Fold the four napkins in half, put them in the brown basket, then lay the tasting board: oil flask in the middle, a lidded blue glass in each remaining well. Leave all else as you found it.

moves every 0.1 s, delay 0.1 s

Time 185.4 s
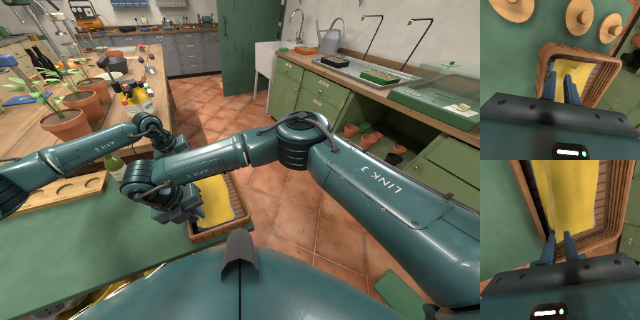C545 R468610304530595511589468533016e524543306 L450612352530595511589468532016e386558287 E500545

R496485499500500500503 L496485499500500500503
R499487500500499500500 L497487499500499500500
R502489501500497501504 L497489499499497501504
R506490504499494503500 L496490499498494503500
R509490506498490505503 L494490499498490505503
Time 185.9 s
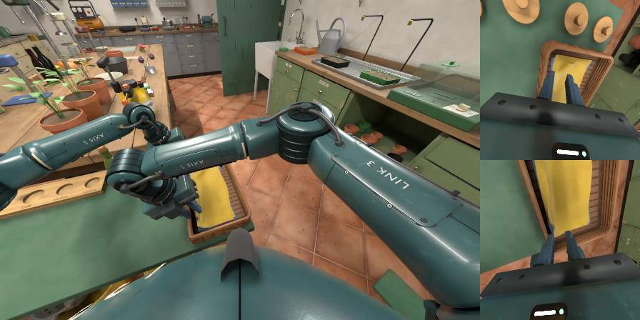C545 R467603304528595512588469536022e526539307 L448604351529595512588469536022e385555287 E500545

R513491508497487506500 L492492498497487506500
R515492510496484506504 L491492496496485506504
R516493512496483506500 L490493495496483506500
R516495512495483505503 L490494494496482506503
R514496513495483504500 L491496493496483505500
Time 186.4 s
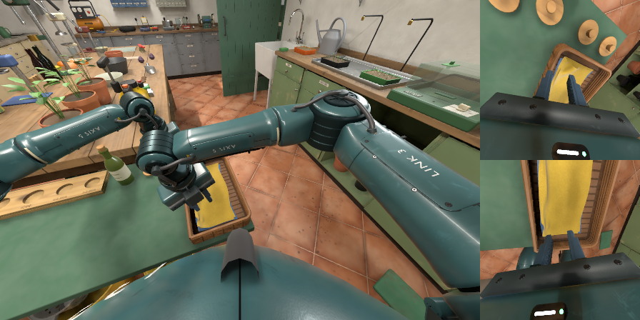C545 R475599309514598512577482561032e543537311 L443600349515598512577481561032e385552288 E500545

R512498513496484504500 L492498493496484504500
R511499512497485503500 L493499493496485503500
R510499512497486502500 L494499492496486503500
R509499512497486502500 L494500491497486502500
R509500513498486502500 L495500491497486502500
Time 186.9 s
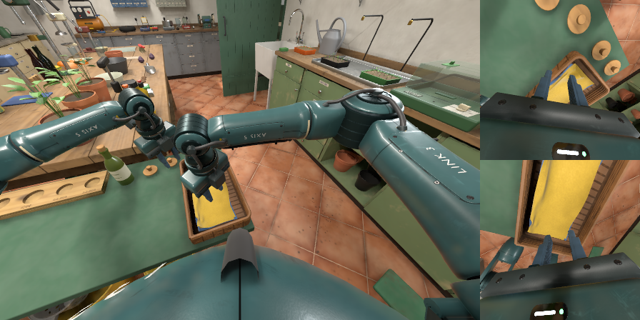C545 R481597316505600507557491582032e554538312 L439599345505600508556490582032e384551287 E500545

R509500513498486501500 L496500491497486502500
R508500514497486501500 L497499491497486501500
R506500514497486501500 L496500490497486501500
R506500514498485501500 L497500490497486501500
R505500514498485501500 L498500489498486501500
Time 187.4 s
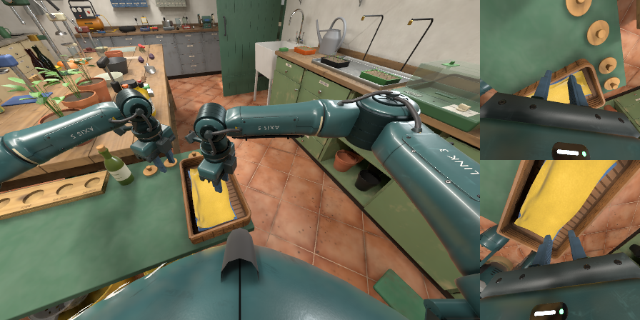C545 R486597324500600503529497596032e560539312 L437599339501600503530497595032e383551286 E500545

R504500514498486500500 L499500489498486500500
R504500513499487500500 L499500490498487500500e496497496
R503500511499488500500 L499500491498488500500
R502500510499490500500 L500499492499490500500
R501500508500492500500 L500500494500492500500
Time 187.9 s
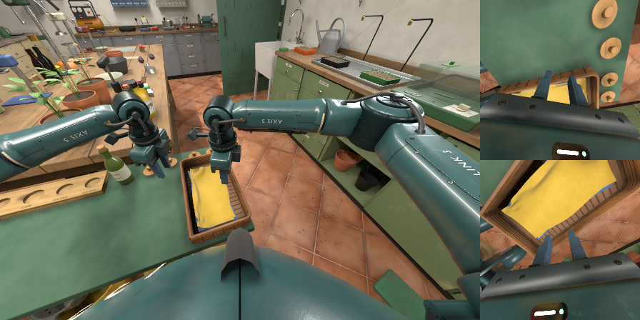C545 R488597330500600500507500600032e560539312 L436599335500600501508499600032e381550284 E500545

R500499506500494500500 L500500496500494500500
R500499504500497500500 L500500497499497500500
R500500502500499500500 L500500498499499500500
hold
hold
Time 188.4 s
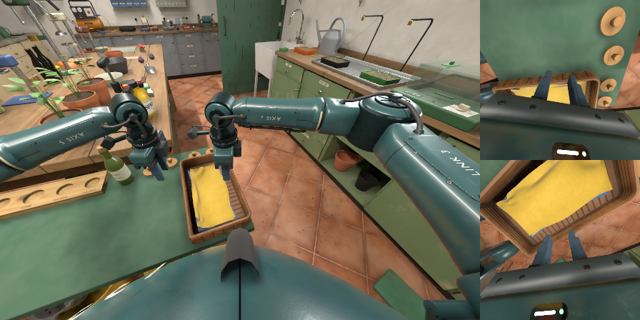C545 R488597333500600500500500600032e560539312 L436599333500600500500500600032e381550283 E500545

hold
B500501500
B499502501
B498505502
B498507503
L500500500 B497510503
R500500500 B497512504
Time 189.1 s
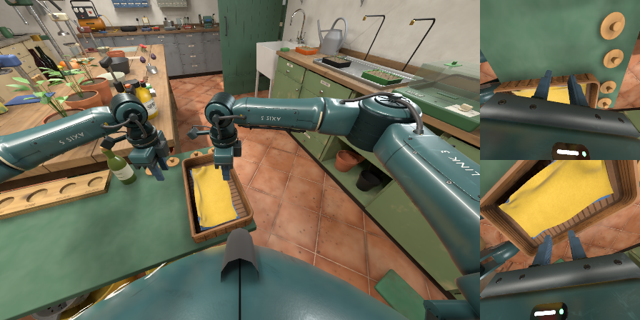C545 R488597333500600500500500600032e559539312 L436599333500600500500500600032e380550283 E500545

L500500500 B496514505
B495516506
B494519507
B493521508
B493523508
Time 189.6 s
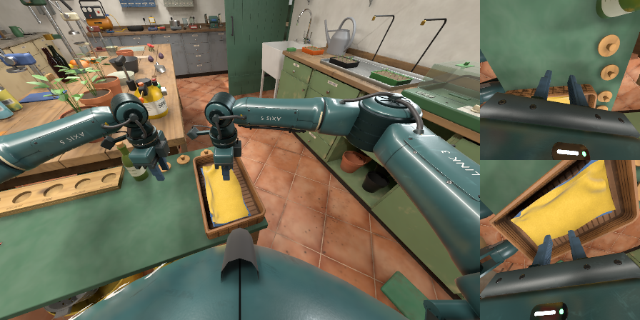C545 R488597333500600500500500600032e558539312 L436599333500600500500500600032e379550282 E500545

B493525509
B492527509
B491529510
B490530511
B490531512
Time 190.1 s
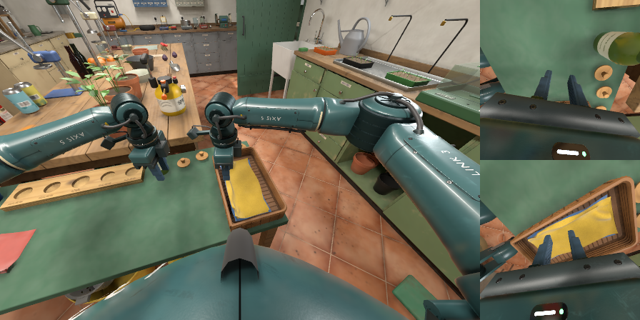C545 R488597333500600500500500600032e558539312 L436599333500600500500500600032e379550282 E500545

B490533512
B490534512
B489536512
B489536513
B488537514
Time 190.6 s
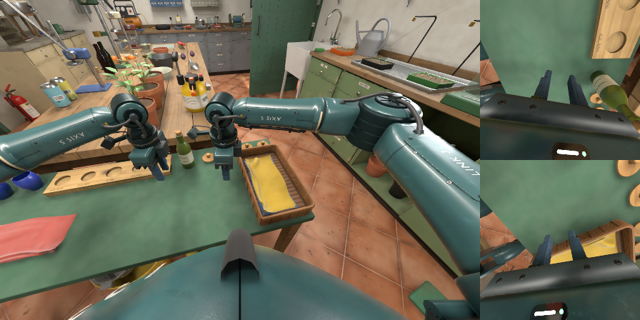C545 R488597333500600500500500600032e558539312 L437599333500600500500500600032e378550282 E500545

B488538514
B488539514
B488539514
B488539514
B488539514
